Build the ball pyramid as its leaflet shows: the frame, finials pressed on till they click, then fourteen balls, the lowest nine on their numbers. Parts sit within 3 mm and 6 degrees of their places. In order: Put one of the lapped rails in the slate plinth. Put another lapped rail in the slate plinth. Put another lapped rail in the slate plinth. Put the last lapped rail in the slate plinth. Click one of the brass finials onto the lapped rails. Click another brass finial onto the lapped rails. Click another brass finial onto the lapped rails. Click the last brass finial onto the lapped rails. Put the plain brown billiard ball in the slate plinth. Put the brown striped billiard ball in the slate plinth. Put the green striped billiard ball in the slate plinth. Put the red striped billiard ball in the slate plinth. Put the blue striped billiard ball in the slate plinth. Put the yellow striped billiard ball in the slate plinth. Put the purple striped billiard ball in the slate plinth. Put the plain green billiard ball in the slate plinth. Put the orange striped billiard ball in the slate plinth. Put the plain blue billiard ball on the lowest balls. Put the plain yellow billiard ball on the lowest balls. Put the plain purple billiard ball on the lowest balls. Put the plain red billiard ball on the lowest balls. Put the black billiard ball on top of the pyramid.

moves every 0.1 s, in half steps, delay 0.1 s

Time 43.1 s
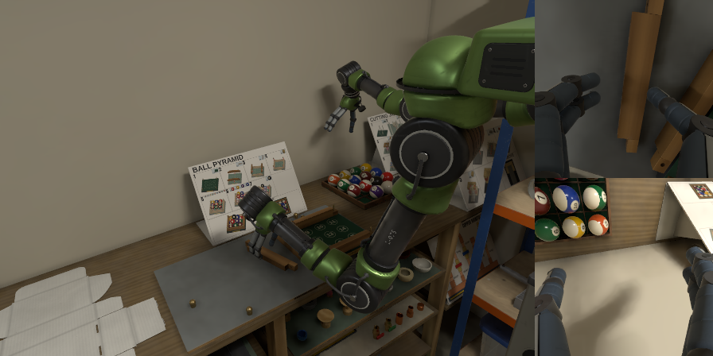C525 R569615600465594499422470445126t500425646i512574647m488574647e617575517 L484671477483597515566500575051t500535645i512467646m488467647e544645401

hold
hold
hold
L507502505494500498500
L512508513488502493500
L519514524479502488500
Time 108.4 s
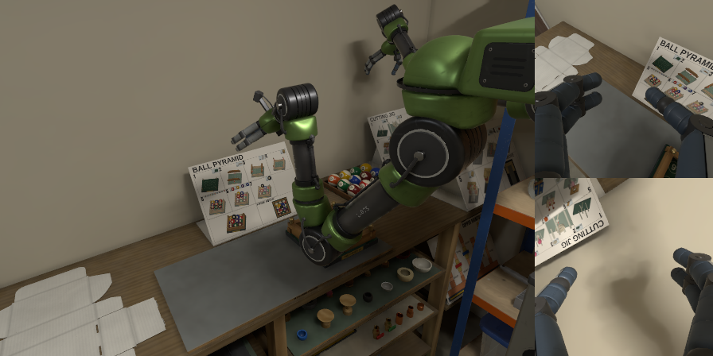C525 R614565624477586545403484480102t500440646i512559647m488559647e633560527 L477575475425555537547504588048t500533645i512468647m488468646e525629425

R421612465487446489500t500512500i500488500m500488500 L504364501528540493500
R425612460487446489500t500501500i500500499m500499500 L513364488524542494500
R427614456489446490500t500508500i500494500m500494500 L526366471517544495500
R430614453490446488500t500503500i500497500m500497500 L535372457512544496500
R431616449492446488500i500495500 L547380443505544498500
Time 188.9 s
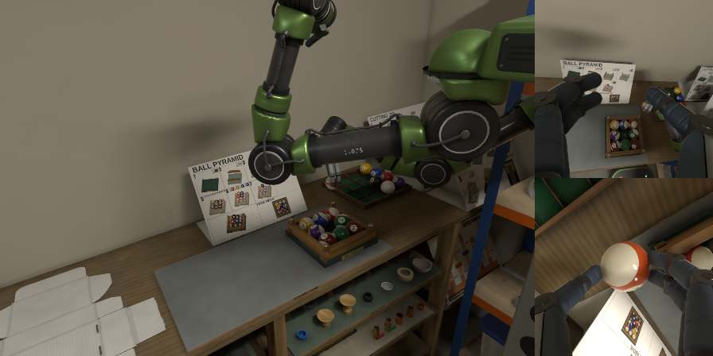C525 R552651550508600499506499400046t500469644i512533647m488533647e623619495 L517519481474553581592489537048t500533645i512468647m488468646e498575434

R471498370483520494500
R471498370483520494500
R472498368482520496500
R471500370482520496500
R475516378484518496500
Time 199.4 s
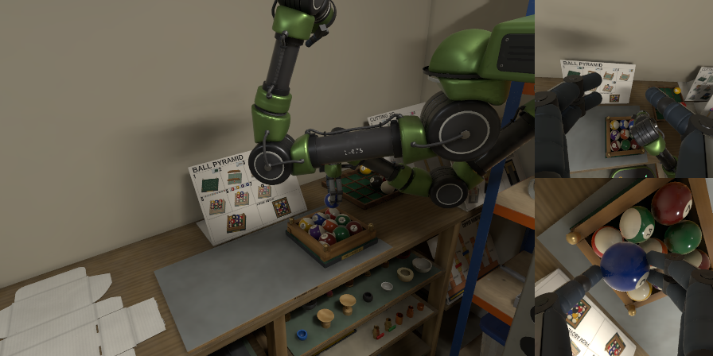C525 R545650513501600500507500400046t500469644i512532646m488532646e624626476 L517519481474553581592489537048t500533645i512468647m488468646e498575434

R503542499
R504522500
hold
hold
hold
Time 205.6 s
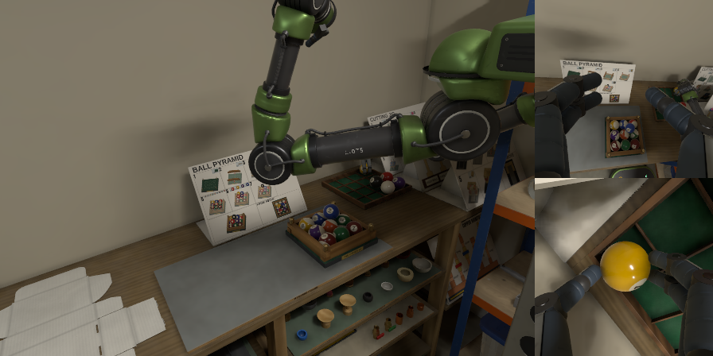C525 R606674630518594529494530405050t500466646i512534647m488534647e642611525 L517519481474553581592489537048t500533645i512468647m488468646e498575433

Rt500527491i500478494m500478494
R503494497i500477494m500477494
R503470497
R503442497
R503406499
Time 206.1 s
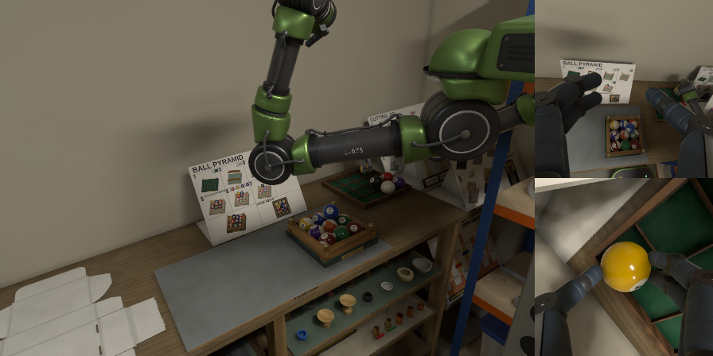C525 R606674629518594529494530405047t500469645i512533646m488533646e642612525 L517519481474553581592489537048t500533645i512468647m488468646e498575433

R503384497
R500370494
R495374485
R477400457497498501500
R459430427495496502500
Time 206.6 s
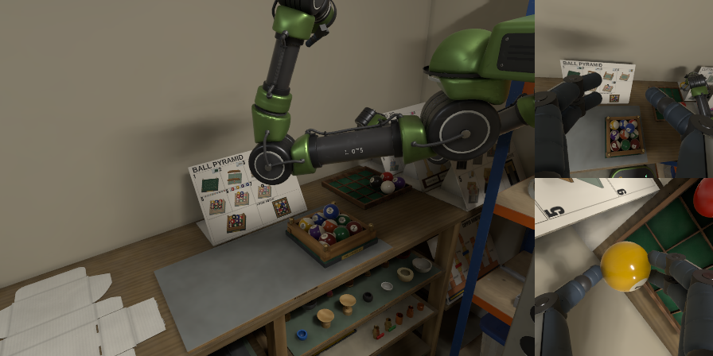C525 R606652629518594529494531405047t500469645i512533646m488533646e643613524 L517519481474553581592489537048t500533645i512468647m488468646e498575433

R444464403492496504500
R438484392492496504500
R435494387492496504500
R435498387492496504500
R435500387490496505500
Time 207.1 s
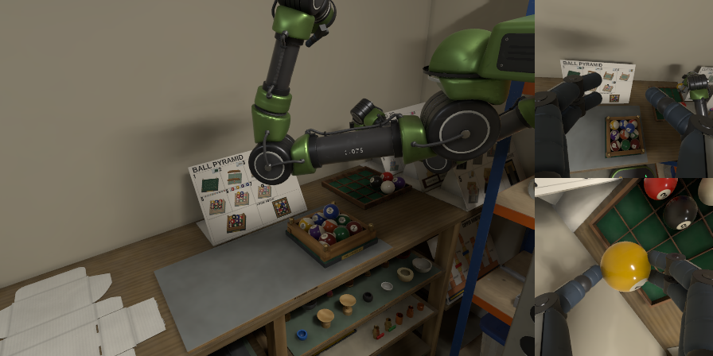C525 R594640609514596526496526404047t500469645i512533646m488533646e639619515 L517519481474553581592489537048t500533645i512468647m488468646e498575433

R435500388490496505500
R433500388490496505500
R433498388492496504500
R435498387492496504500
R437500387492496504500
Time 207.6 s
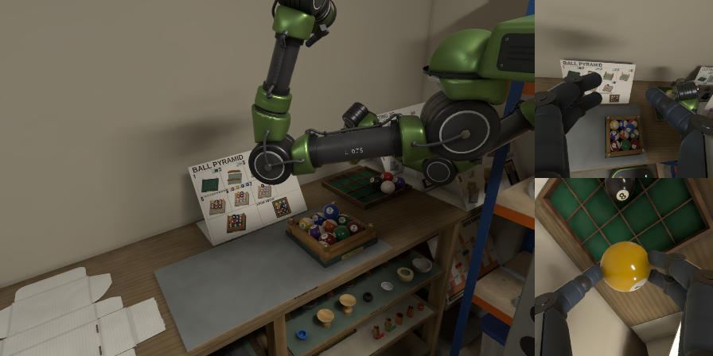C525 R579641584510597520499520402047t500469645i512533646m488533646e634623504 L517519481474553581592489537048t500533645i512468647m488468646e498575433

R437498389490496505500
R437498389490496505500
R435496388490494505500
R435496388492494505500
R435498388492496504500
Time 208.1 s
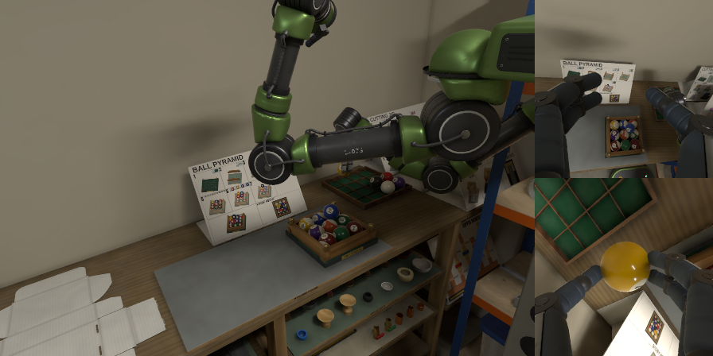C525 R564641559507599514502514401047t500469645i512533646m488533646e629624494 L517519481474553581592489537048t500533645i512468647m488468646e498575434

R437498389490496503500
R437498389490496503500
R437496389490496505500
R437498389492496505500
R437496389492496505500
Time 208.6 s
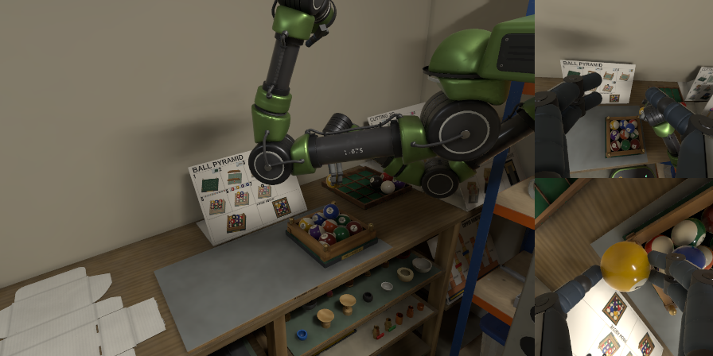C525 R549641534504600508505507400047t500469645i512533646m488533646e622622485 L517519481474553581592489537048t500533645i512468647m488468646e498575434

R437498389492496505500
R438506392490496503500
R447534408492496504500
R460560430495498502500
R479576458
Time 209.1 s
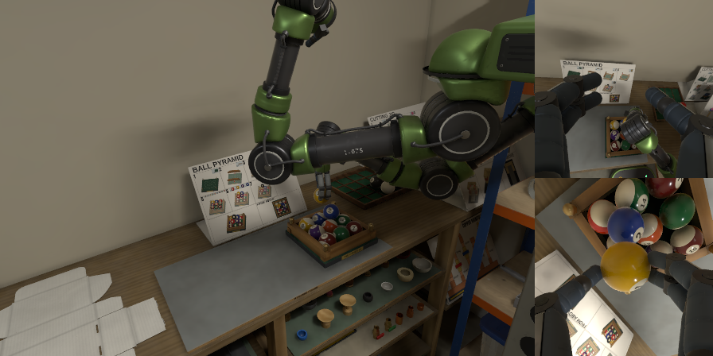C525 R534643510501600502508501400047t500469645i512533646m488533646e615618476 L517519481474553581592489537048t500533645i512468647m488468646e498575434

R492570480497500501500
R502556494
R504538500
R504520500
R503506499
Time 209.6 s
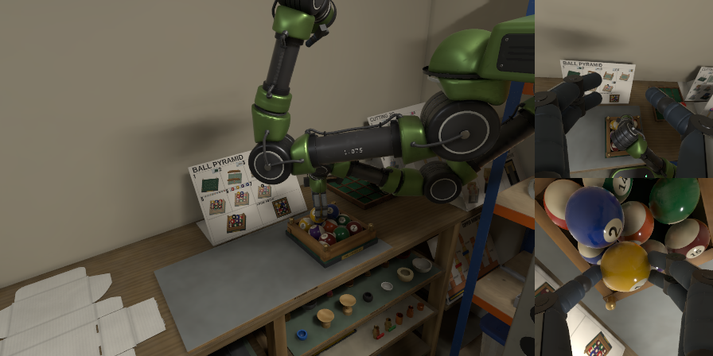C525 R531657505501600500508500400047t500469645i512533646m488533646e616620473 L517519481474553581592489537048t500533645i512468647m488468646e498575434

hold
hold
hold
Rt500521494i500482496m500482496
R503498499500498500500t500508499i500493499m500493499
Rt500499500i500501500m500501500
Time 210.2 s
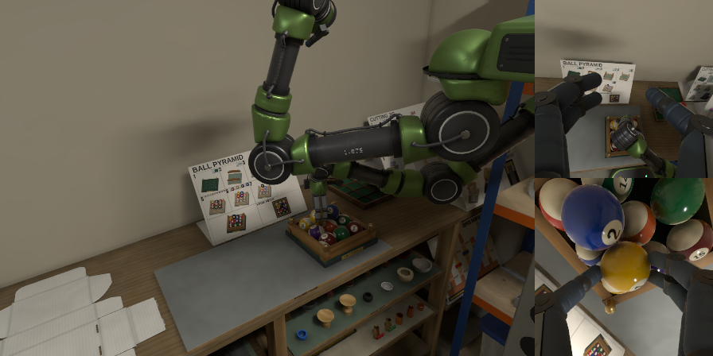C525 R531659505500600500508500400047t500469645i512533646m488533646e617620473 L517519481474553581592489537048t500533645i512468647m488468646e498575434

Rt500498500i500502500m500502500
Rt500497500i500503500m500503500
R504494500i500503500m500503500
R504470501
R511446506t500498500i500501500m500501500
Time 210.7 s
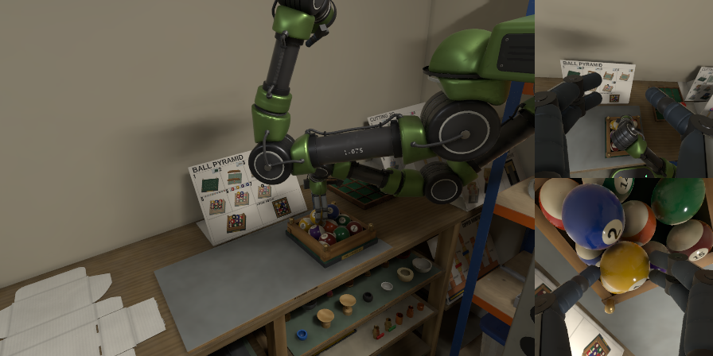C525 R531658505501600500509500400053t500465645i512536646m488536647e617620473 L517519481474553581592489537048t500533645i512468647m488468646e498575434

R536436528504502500500t500498500
R569448551507504498500t500498500
R595470571508504496500
R605486579508504495500
R609496585510504495500
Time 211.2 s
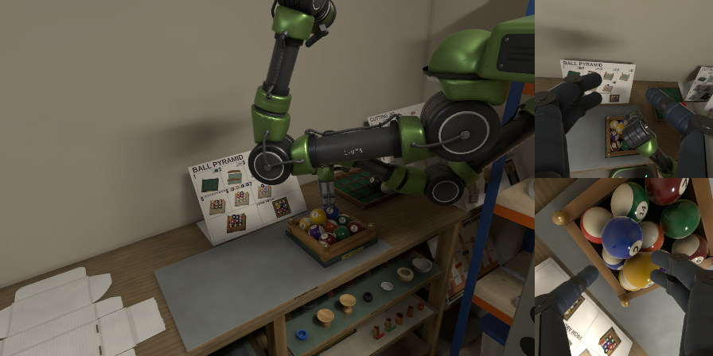C525 R541648512501600503507503400056t500463645i512537646m488537647e621624476 L517519481474553581592489537048t500533645i512468647m488468646e498575434

R607500584510506495500
R608500583510506495500
R606498582511506493500
R608498583511506493500t500499500
R608500583510506495500
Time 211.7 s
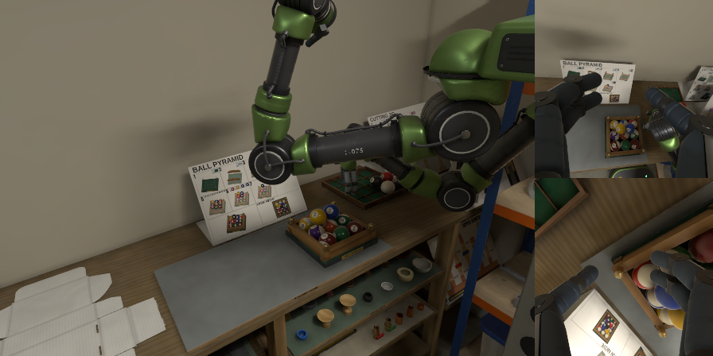C525 R564648532504599510504510401057t500463645i512537646m488537647e635633481 L517519481474553581592489537048t500533645i512468647m488468646e498575434

R607500584510506495500
R607500584510506495500
R608500583509506493500
R608500583509506493500
R606498582511506493500
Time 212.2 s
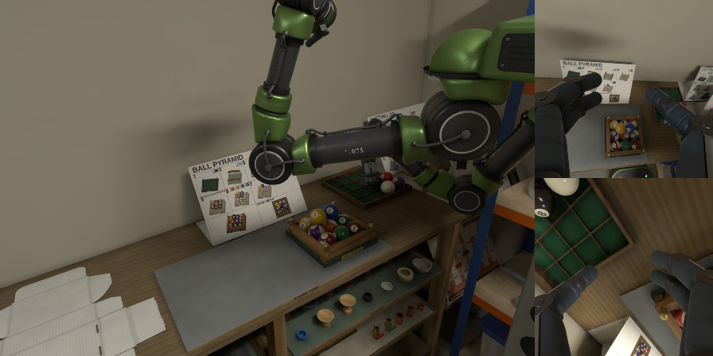C525 R585648549508598517500517401057t500462645i512537646m488537647e647639484 L517519481474553581592489537048t500533645i512468647m488468646e498575434

R605498584510506495500
R608500583510506495500
R607500584510506495500
R608500583511506493500
R606504582511506493500
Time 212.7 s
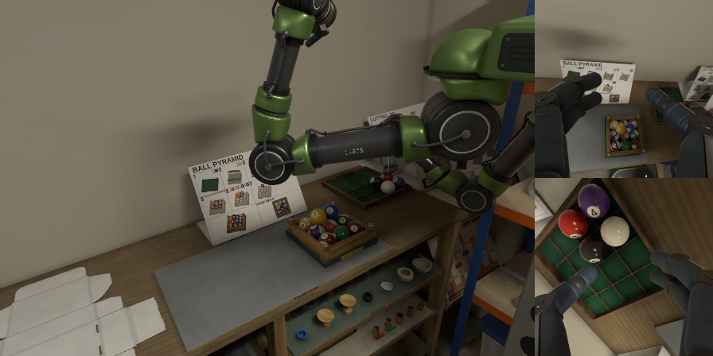C525 R611648570514596523496524403057t500462645i512537646m488537647e657641488 L517519481474553581592489537048t500533645i512468647m488468646e498575434

R596526574510506495500
R582552562508504496500
R554574539505502498500
R527582519
R509580503
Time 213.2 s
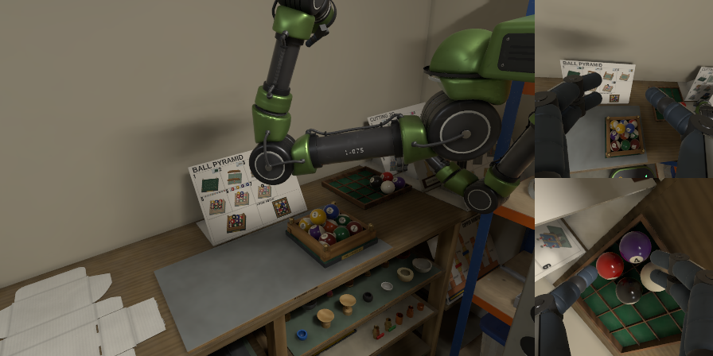C525 R630655586518594528493530405057t500462645i512537646m488537647e665643488 L517519481474553581592489537048t500533645i512468647m488468646e498575433

R503566499
R501542496
R501520498
hold
hold
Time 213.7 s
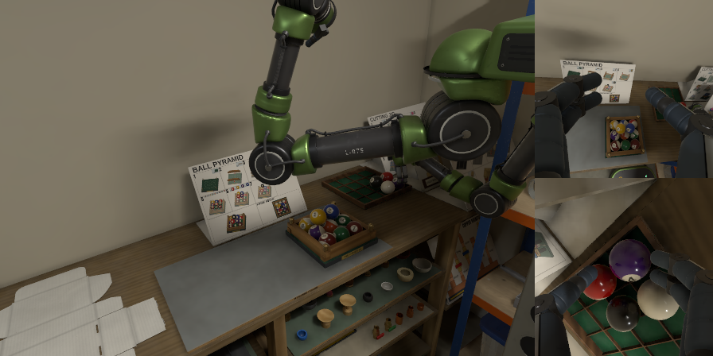C525 R631668586518594529494530405057t500462645i512537646m488537647e667645485 L517519481474553581592489537048t500533645i512468647m488468646e498575433

hold
R503510499
R503522499
R504532500
R504530500
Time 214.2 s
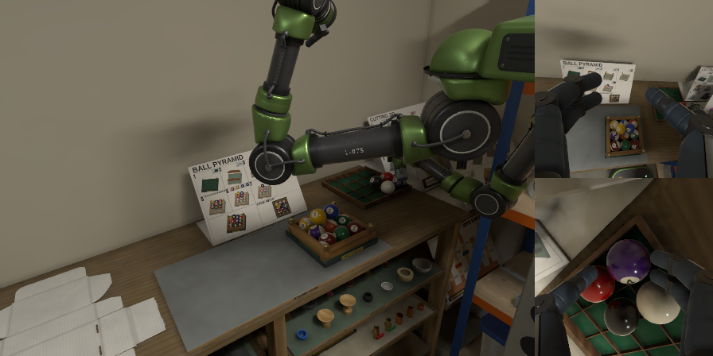C525 R631671586518594529494530405057t500462645i512537646m488537647e668645484 L517519481474553581592489537048t500533645i512468647m488468646e498575433

R504520500
hold
R503502499
hold
Ri500502500
Rt500504500i500496500m500496500
Rt500510500m500495500
